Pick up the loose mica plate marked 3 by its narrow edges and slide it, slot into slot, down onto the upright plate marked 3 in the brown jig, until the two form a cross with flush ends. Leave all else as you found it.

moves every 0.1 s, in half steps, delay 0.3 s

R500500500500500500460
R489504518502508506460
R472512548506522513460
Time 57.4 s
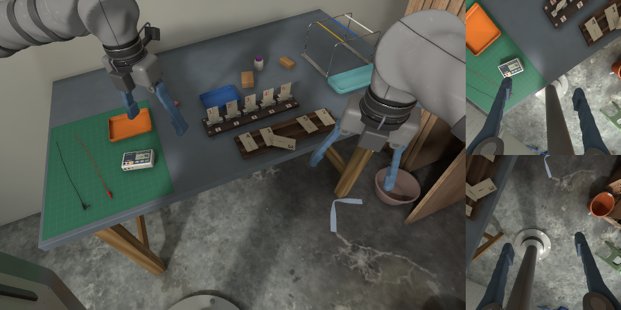C553 R550612319500600500590500457124e579552241 L449604353500600500590500457124e367556360

R456520575507534520500
R447526588508542525500
R445528592509544529460
R447530588508544530460
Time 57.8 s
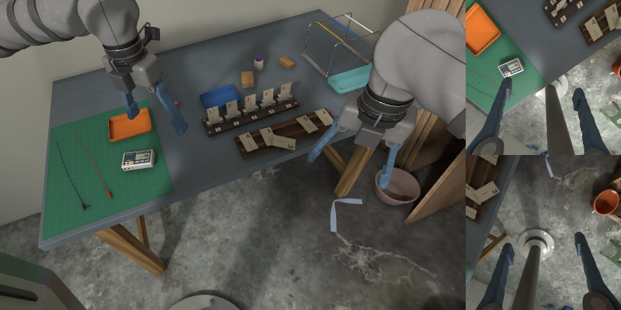C553 R547613324495600502586505449108e578554244 L449604353500600500590500457124e367556360

R450532588508544530460
R451534584506544532500
R453536580503544531500
R455536576502544533500
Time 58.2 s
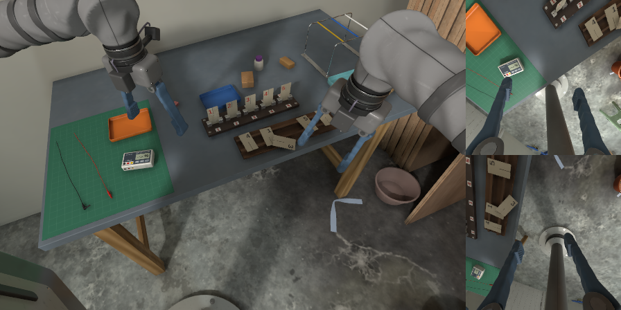C553 R539617338481598508570519432084e573559253 L449604353500600500590500457124e367556360

R458538573500544534500
R458540571500544534500
R460542567499542535500
R463542564496542535500
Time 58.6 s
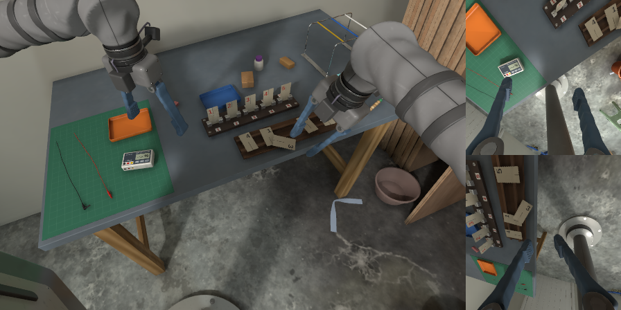C553 R532623350467593514549530418044e568565259 L449604353500600500590500457124e367556360

R466546558494540536500
R466546556493540538500
R471548552493540538500
R471550549490538538500
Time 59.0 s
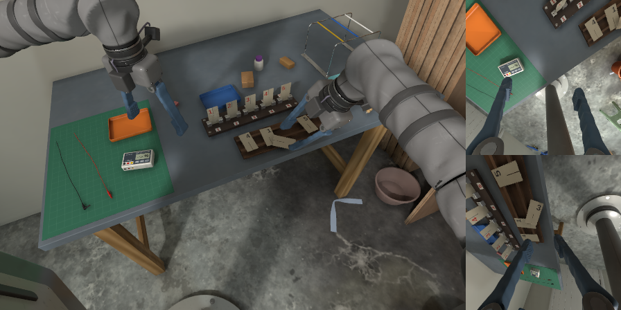C553 R527628359456587520526534410044e564570262 L449604353500600500590500457124e367556360

R474552546489536539500
R476552542486534539500
R481544533488528532500
hold
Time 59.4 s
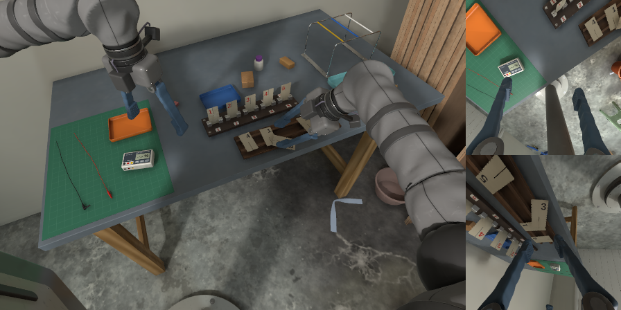C553 R522636367444578526501532405044e559578266 L449604353500600500590500457124e367556360

R495514510
R500506503500504503500
R500502500
R500500500
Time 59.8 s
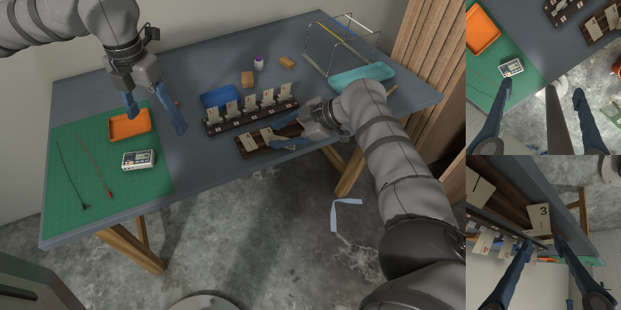C553 R519642372436570530483525405044e551584270 L449604353500600500590500457124e367556360

hold
R498508501
R495522504
R494530505
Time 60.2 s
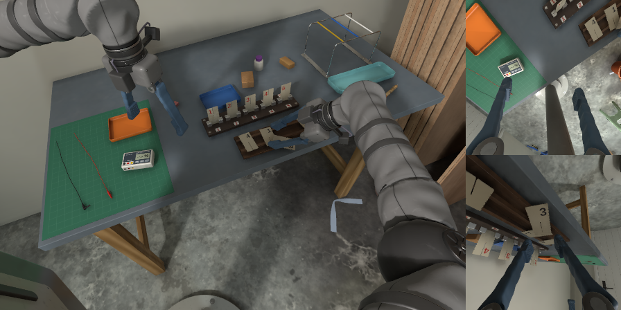C553 R519642372435570531482525405044e552585270 L449604353500600500590500457124e367556360

R494528505
R495520504
hold
hold
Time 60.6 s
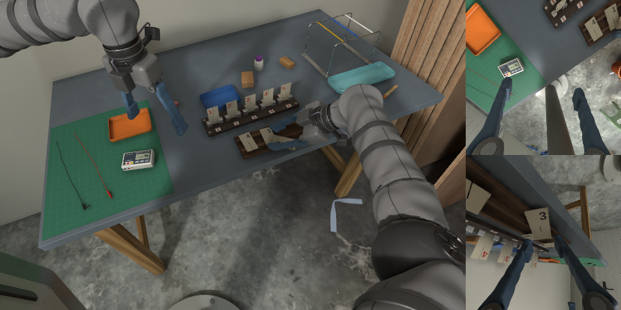C553 R519645373435570531482525405044e550586271 L449605353500600500590500457124e367556360

R500502500500500500480
hold
hold
hold
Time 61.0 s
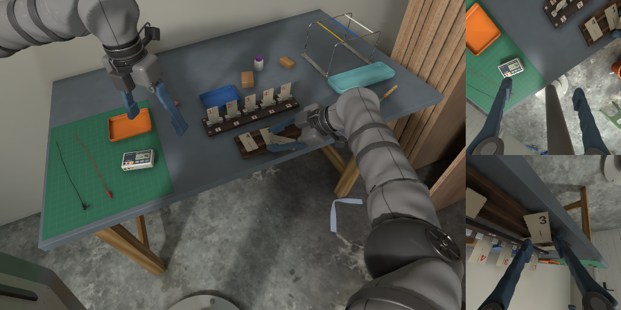C553 R518647373435570531482525405044e549587272 L449604353500600500590500457124e367556360

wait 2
R500492500
R500482500
R500458500
R500442500
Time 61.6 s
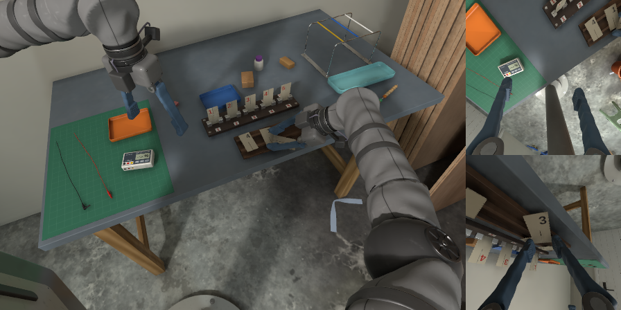C553 R518647373435570531482525405035e549587272 L449604353500600500590500457124e367556360

R500446500
hold
hold
hold
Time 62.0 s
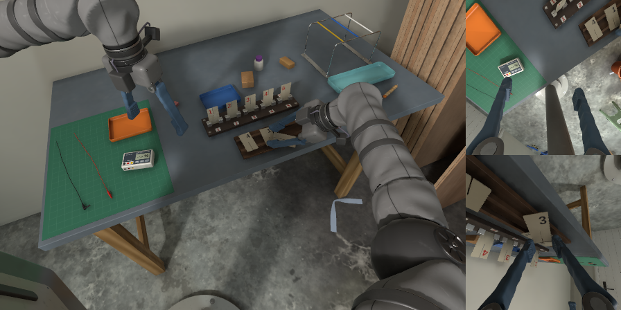C553 R518643373436570531481525405035e551585271 L449605353500600500590500457124e367556360

hold
hold
R503498503493512498500
R502498506486524496500
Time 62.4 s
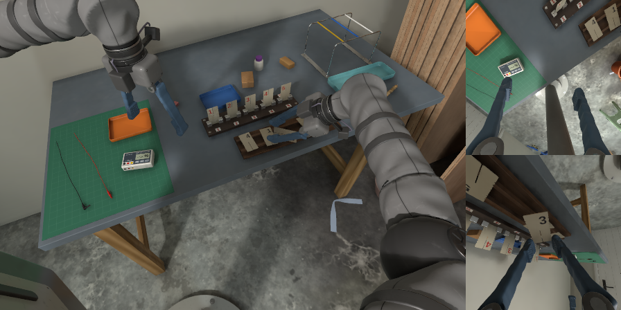C553 R518638373435570531482525405035e552583270 L449605353500600500590500457124e367556360

R506498513479536494500
R507498518476540494500
R511500525476542494500
R513500531478544493500
R514500538479544494500
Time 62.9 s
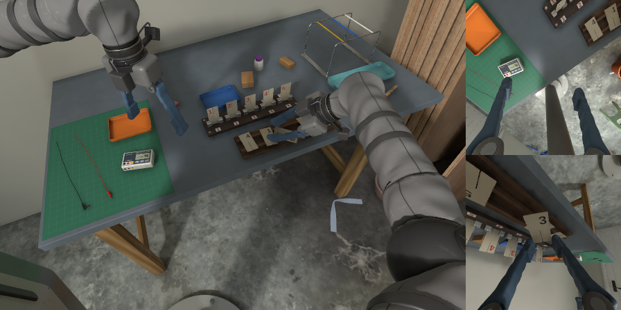C553 R519638374441573533471519406035e554581270 L449604353500600500590500457124e367556360

R514502541481546493500
R518504542482546494500
R519506544482546494500
R518508545485546495500
